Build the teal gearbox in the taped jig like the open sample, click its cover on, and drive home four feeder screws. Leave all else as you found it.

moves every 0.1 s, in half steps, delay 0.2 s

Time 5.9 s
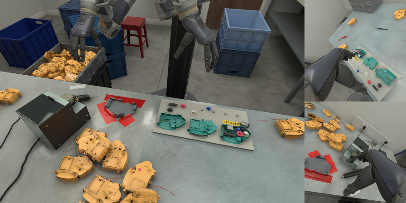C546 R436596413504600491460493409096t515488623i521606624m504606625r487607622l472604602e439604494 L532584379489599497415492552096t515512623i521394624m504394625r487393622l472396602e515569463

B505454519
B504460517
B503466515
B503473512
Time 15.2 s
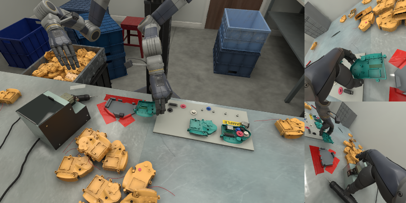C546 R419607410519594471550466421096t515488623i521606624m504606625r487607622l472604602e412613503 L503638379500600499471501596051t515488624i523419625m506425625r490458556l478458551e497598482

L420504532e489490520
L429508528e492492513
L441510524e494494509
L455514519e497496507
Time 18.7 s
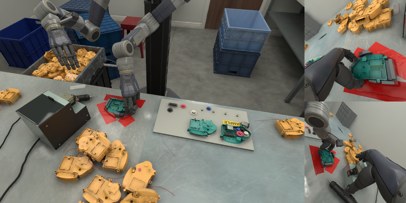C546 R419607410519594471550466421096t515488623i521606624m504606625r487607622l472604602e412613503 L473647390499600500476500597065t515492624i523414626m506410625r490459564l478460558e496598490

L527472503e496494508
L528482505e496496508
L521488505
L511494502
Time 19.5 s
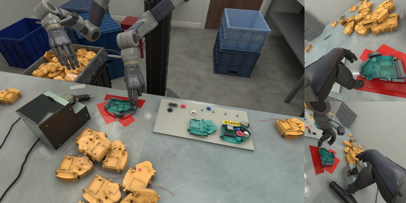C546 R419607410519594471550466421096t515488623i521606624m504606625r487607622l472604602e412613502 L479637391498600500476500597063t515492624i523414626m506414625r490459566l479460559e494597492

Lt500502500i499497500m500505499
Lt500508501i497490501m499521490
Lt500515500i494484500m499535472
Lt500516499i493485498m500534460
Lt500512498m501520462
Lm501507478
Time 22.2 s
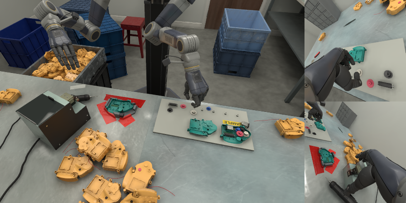C546 R419607410519594471550466421096t515488623i521606624m504606625r487607622l472604602e412613503 L543638382499600500464500593013t517473607i517434608m506456574r490459566l479460559e505605476

L508532501r500500501l500500501
L501522502
L501510502
hold
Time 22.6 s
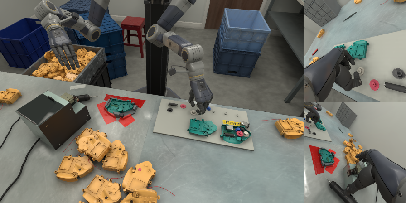C546 R419607410519594471550466421096t515488623i521606624m504606625r487607622l472604602e412613503 L548647382500600500462500593011t517472606i518434607m506457574r490460566l479461559e508608477

L501500502
hold
L501500502
L501508502
L502514503
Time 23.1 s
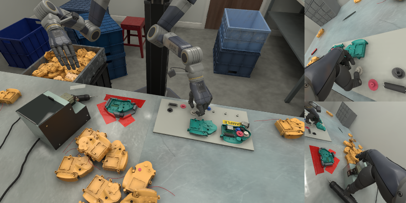C546 R419607410519594471550466421096t515488623i521606624m504606625r487607622l472604602e412613503 L548649382500600500462500593012t517472607i518434607m506457575r490460566l479461560e509608477

L502514503
L501510502
L501506502
hold
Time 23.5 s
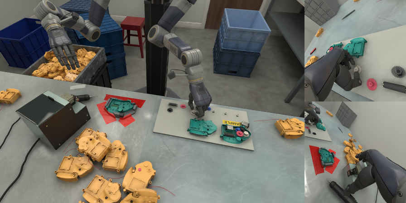C546 R419607410519594471550466421096t515488623i521606624m504606625r487607622l472604602e412613503 L548652382500600500462500593012t517472607i518434607m506457575r490460566l479461560e510609478

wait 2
Lt500495500i500505500
hold
Li500505500
Li500505500
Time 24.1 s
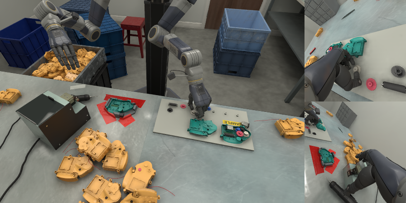C546 R419607410519594471550466421096t515488623i521606624m504606625r487607622l472604602e412613503 L548652382500600500462500593011t517471607i518435608m506457574r490460566l479461560e510609478

Lt500499500i500505500
Lt500498500i500505500
Lt500501499i500501499
Lt501498498i501502498m500500498r500500498l500500498
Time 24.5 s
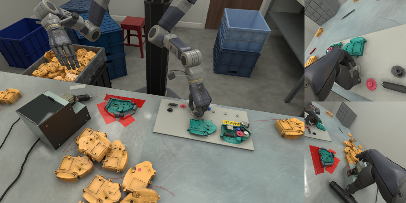C546 R419607410519594471550466421096t515488623i521606624m504606625r487607622l472604602e412613503 L548652382500600500462500593004t517467607i518441608m506457574r490460566l479461560e510609478

Lm500500497r500500497l501500497
Lt501496499i501504499m500500497r500500497
Lm500500497r500500497l501499497
Lm500500497r500500497
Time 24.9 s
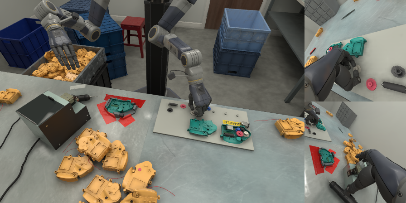C546 R419607410519594471550466421096t515488623i521606624m504606625r487607622l472604602e412613503 L548652382500600500462500593003t518467606i519441607m506457573r490460564l479461558e510609478

Li500504498m500500497r500500497l500500498
Lt500496498m500500497r500500497l500500498
hold
Lt500497498m500500497r500499498l500499498
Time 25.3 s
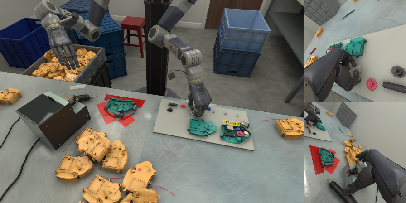C546 R419607410519594471550466421096t515488623i521606624m504606625r487607622l472604602e412613503 L548652382500600500462500593003t518467606i519442608m506456569r490460561l479460555e510609478

hold
L501492502
L500476503m500499498r499499499l500499499
L487462502500504500500
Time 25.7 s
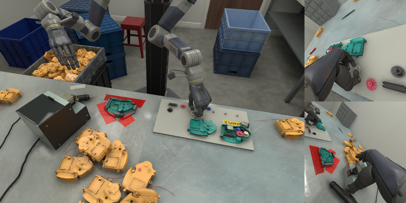C546 R419607410519594471550466421096t515488623i521606624m504606625r487607622l472604602e412613503 L548652382500600500462500593002t518466606i518442608m506456565r490459558l479459553e510609478

L466456504500510500500
L444460507500514500500e478486510
L429470510500518500500e478488518
L419478510500520500500
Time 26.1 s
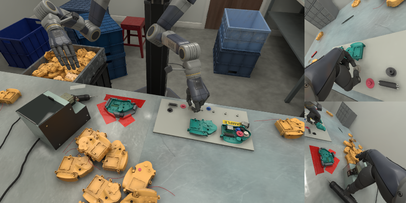C546 R419607410519594471550466421096t515488623i521606624m504606625r487607622l472604602e412613503 L542644382500600500467500594003t518466606i518442608m506455564r490458557l478458552e508608478

L414486509501522502500
L408492511501522502500
L404496513500524500500
L403498512498526501500e489490522
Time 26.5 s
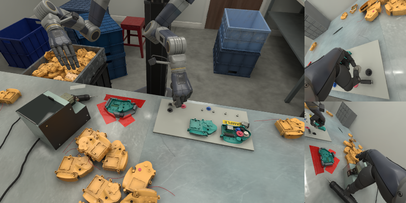C546 R419607410519594471550466421096t515488623i521606624m504606625r487607622l472604602e412613502 L524640384500600500482500598003t518466606i518442608m506455564r490458557l478458552e504606483

L402500510500524503500
L400502511501524502500
L402504513500526500500
L410506511500524500500
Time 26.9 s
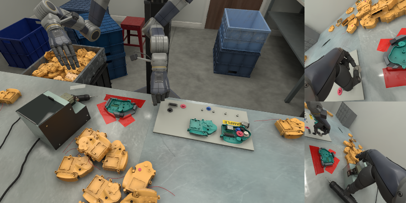C546 R419607410519594471550466421096t515488623i521606624m504606625r487607622l472604602e412613503 L501640387500600500501500600003t518466606i518442608m506455564r490458557l478458552e502604488

L419508510500520500500e487488502
L434512507500516503500e488490501
L449518507500514503500e496496498
L469520505
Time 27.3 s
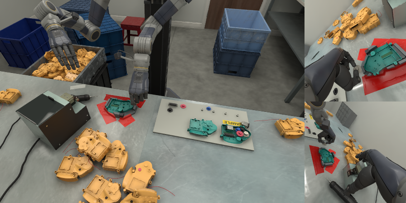C546 R419607410519594471550466421096t515488623i521606624m504606625r487607622l472604602e412613503 L481642389500600500518500598003t518466606i518442608m506455564r490458557l478458552e500603490

L488520504500504500500
L500514503
L503506500
hold
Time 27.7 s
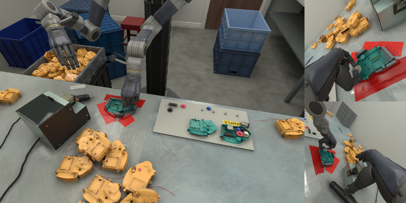C546 R419607410519594471550466421096t515488623i521606624m504606625r487607622l472604602e412613503 L475646389500600500523500597003t518466606i518442608m506455564r490458557l478458552e500602490

hold
hold
L504502502
L504504502
L503506500
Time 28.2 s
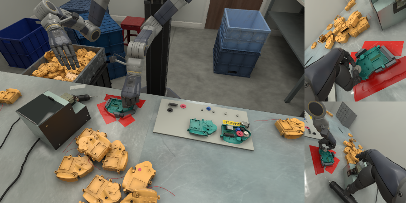C546 R419607410519594471550466421096t515488623i521606624m504606625r487607622l472604602e412613503 L475647389500600500523500597003t518466606i518442608m506455564r490458557l478458552e500603490

L501508502
L501508502
L501508502
hold
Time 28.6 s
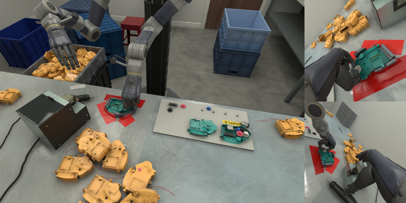C546 R419607410519594471550466421096t515488623i521606624m504606625r487607622l472604602e412613503 L475648389500600500523500597003t518466606i518442608m506455564r490458557l478458552e501603490

hold
hold
Lt500499500i501503499
Lt500500499i500501500
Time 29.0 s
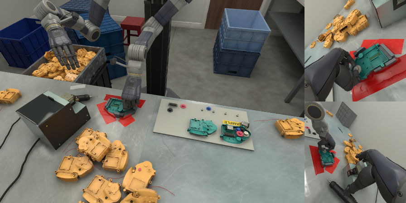C546 R419607410519594471550466421096t515488623i521606624m504606625r487607622l472604602e412613503 L475649389500600500523500597003t518466606i518442608m506455564r490458557l478458552e501604490

Lt500502500i500498500
Lt500503500i499496500
Li499495500m500500501r500500501l500500501
Lm500501505r500501504l500500503
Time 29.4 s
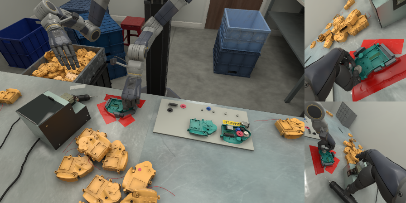C546 R419607410519594471550466421096t515488623i521606624m504606625r487607622l472604602e412613503 L475649389500600500523500597004t518468606i518441608m506455564r490458557l478458552e501604490

Lm500501507l501502505
Lm500501507l500501503
Lm500500505r500500502l500501502
Lm500500502r500500502l500500502
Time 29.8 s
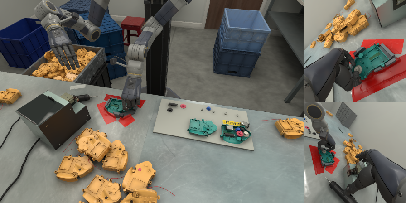C546 R419607410519594471550466421096t515488623i521606624m504606625r487607622l472604602e412613503 L475649389500600500523500597008t518470606i518437608m506457569r490459561l478460556e501604490

L503490500m500500502
L503476500r500500502
L511466502498494501500r500500502l501500501
L527464500498486501500m500499501r500500502
